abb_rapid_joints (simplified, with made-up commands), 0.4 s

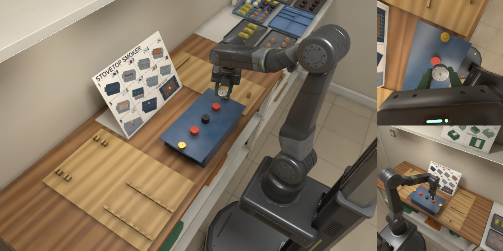R joints 11 17 97 0 67 54, 426 -141 190, 0 0 -100, -91 -42 0, 40. Torso joints 396. Base. Camera 95 743 1036, 31 -58 -75, -84 -54 7
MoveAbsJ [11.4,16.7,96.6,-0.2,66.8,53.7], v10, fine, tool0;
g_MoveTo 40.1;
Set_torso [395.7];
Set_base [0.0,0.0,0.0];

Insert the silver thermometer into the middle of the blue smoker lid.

MoveAbsJ [-0.1,15.3,96.0,0.6,68.9,65.4], v300, fine, tool0;
g_MoveTo 30.2;
Set_base [0.0,0.2,0.0];
